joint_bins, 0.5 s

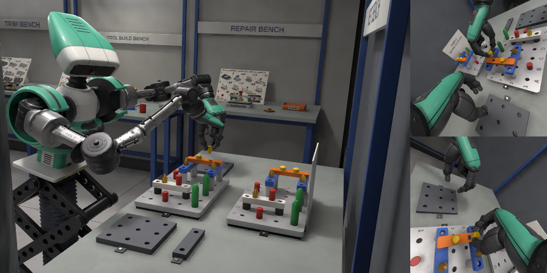R joints 84 16 -53 88 64 -80 7, 571 60 140, 3 5 -100, 60 80 5, 12, tips 15 32 124, 24 59 125, 6 60 125, -10 43 56, -22 42 51. L joints 103 71 -75 111 95 -67 1, 525 224 148, 1 0 -100, -77 64 -1, 36, tips 15 -22 124, 24 -72 125, 7 -72 125, -10 -40 66, -22 -39 59. Torso joints 177. Base. Camera 953 -1227 504, -29 93 -24, 95 30 4

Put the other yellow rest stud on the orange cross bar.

125 128 124 128 126 133 129 0 128 124 130 128 129 128 128 130 129 128 128 128 128 128 128 126 136 130 127 133 127 119 95 128 128 128 128 128 128 128 128 128 128 128 128 128 128 128 128 128 128 128
